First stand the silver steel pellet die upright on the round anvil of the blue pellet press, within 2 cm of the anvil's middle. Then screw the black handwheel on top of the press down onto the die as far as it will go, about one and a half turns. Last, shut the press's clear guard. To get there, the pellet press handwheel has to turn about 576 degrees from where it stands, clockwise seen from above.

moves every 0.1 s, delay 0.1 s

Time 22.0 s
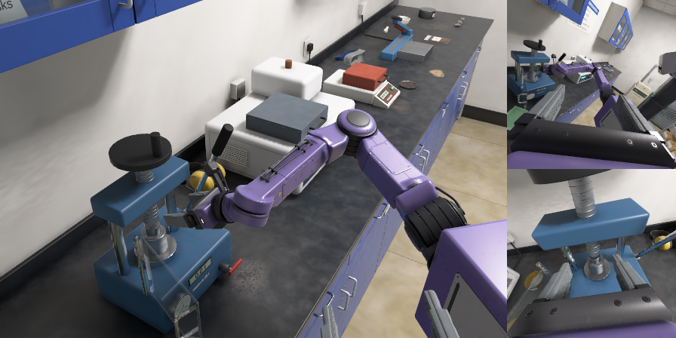C534 R457664451424546546551499586063e559633483 L533596325506514599596474498094e608605246

R503430506496492493500e506501503
R502431506496492493500e501494499
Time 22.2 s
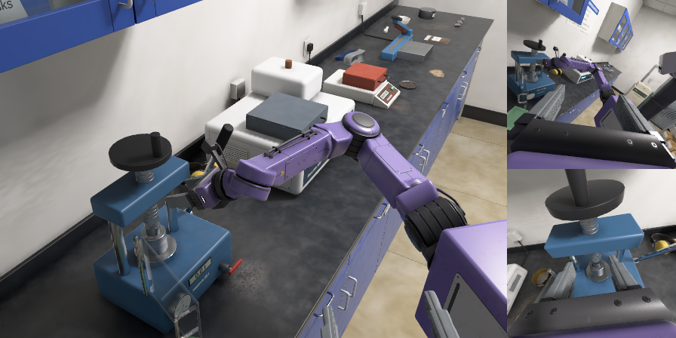C534 R458653452424550541547499589062e561636485 L533596325506514599596474498094e608605246

R499433506496492493500e496486494
R488442509496492493500e492480490
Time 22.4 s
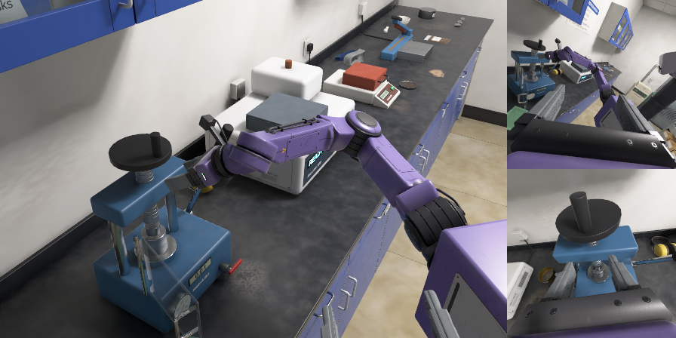C534 R458639453424555535542499591062e562634484 L533596325506514599596474498094e608605246

R477455513496493494500e488476486
R466474516
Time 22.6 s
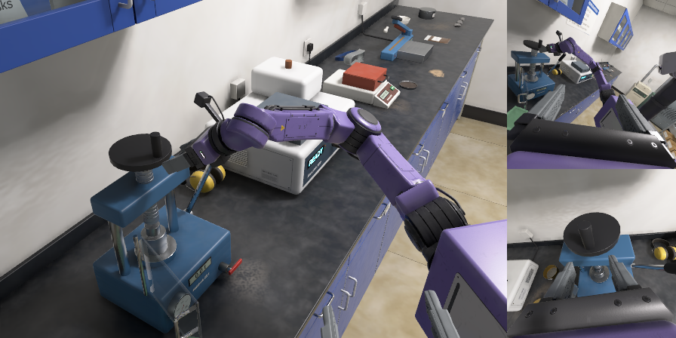C534 R456632454425558532539499592062e561633483 L533596325506514599596474498094e608605246

R461491517
R463503516500499500500
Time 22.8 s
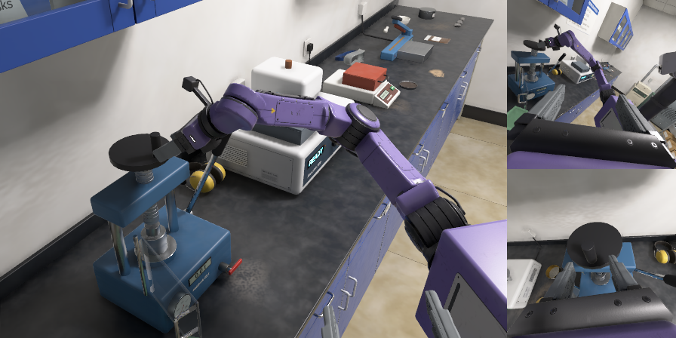C534 R449628457426560529536500593062e558627480 L533596325506514599596474498094e608605246

R469507513
R480506508
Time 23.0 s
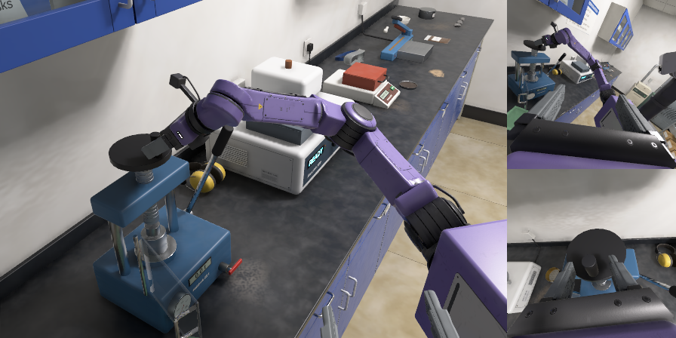C534 R443629460426561528535500594062e555626478 L533596325506514599596474498094e608605246

hold
hold
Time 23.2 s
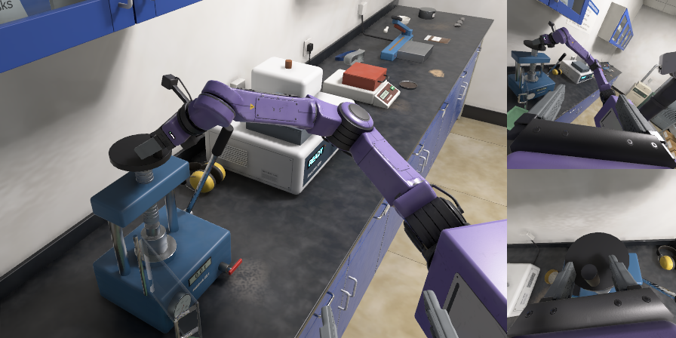C534 R441630461426560528535500593062e554626477 L533596325506514599596474498094e608605246

hold
hold
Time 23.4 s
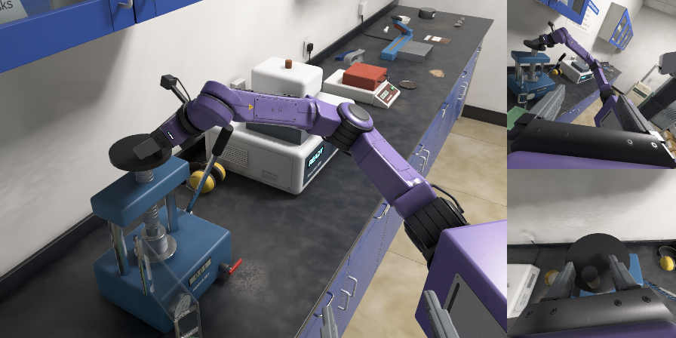C534 R441630461425560528535500594062e554626477 L533596325506514599596474498094e608605246

R500501500
hold
hold
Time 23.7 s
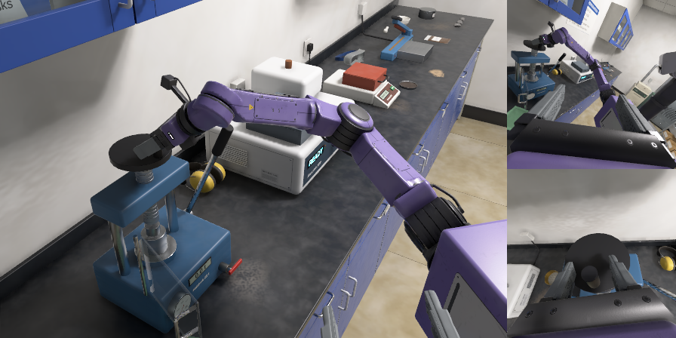C534 R441630461425560528535500593062e554626477 L533596325506514599596474498094e608605246

R500501500
hold
hold
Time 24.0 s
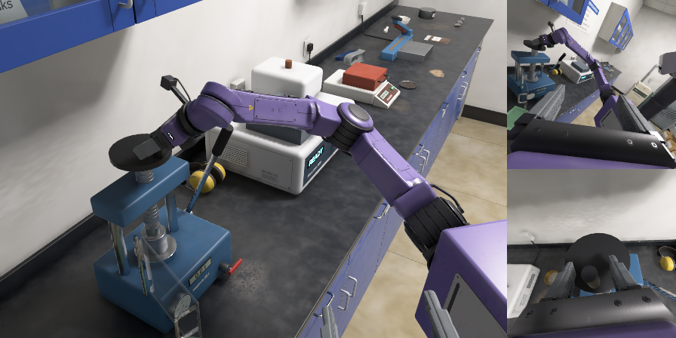C534 R441630461425560528535500593062e554626477 L533596325506514599596474498094e608605246

R500500500500500500461
hold
hold
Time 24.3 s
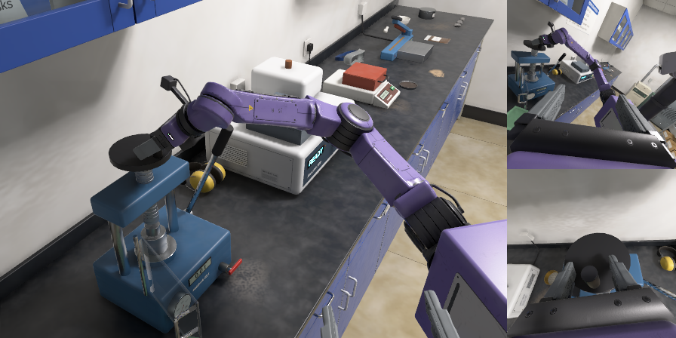C534 R441630461425560528535500593050e554626477 L533596325506514599596474498094e608605246

hold
R499500497
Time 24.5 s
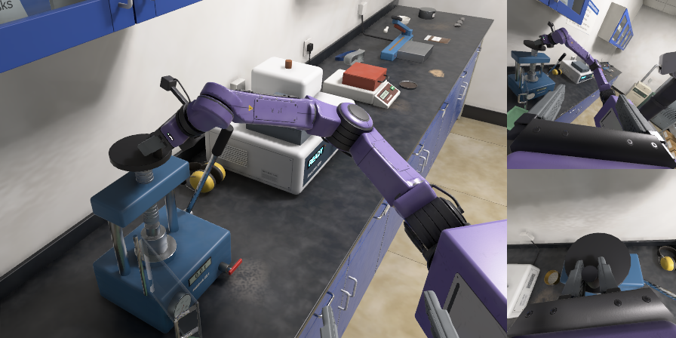C534 R441630461425560528535500594026e554626477 L533596325506514599596474498094e608605246

R497500491500500500496
R490500484
R479500478
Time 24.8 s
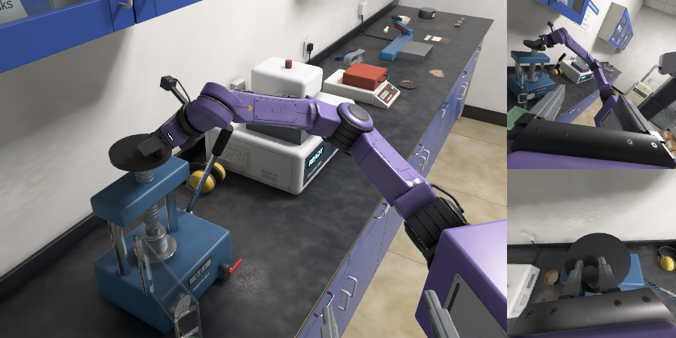C534 R441630461425560529536500593026e554626477 L533596325506514599596474498094e608605246

R467501477
R454501481501498500505
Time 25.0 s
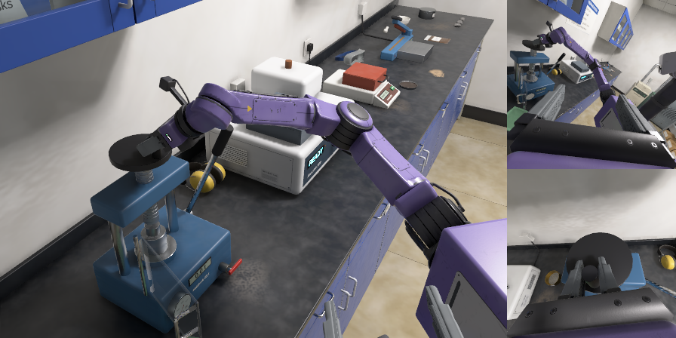C534 R439630458426560529537501593026e550623473 L534596327506514599597474498094e608605246

R448501492
R446501505
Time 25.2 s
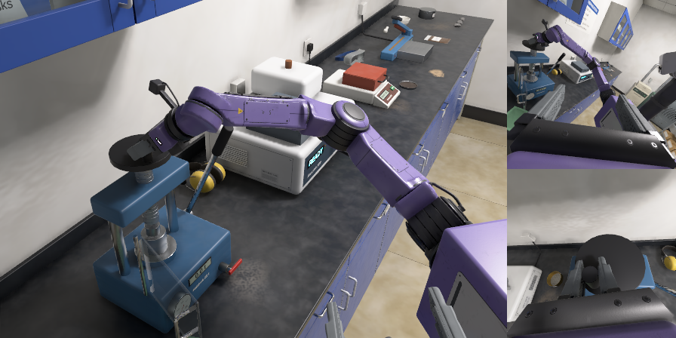C534 R432631455426560529536500593026e545622467 L534596325505514599597474498094e609605246

R451502518
R457501529
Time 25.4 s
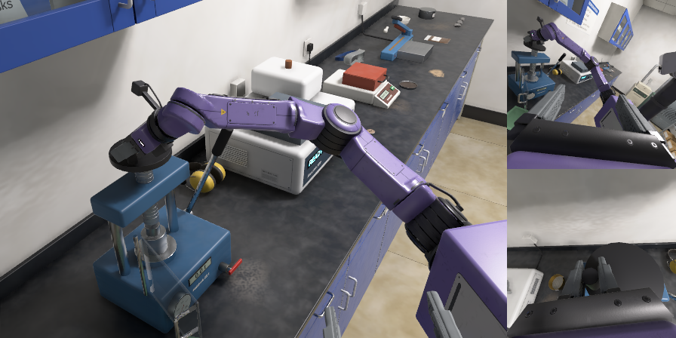C534 R424631456426561528536500593026e540622461 L534596325505514599597474499094e609605246

R464501537
R472501542
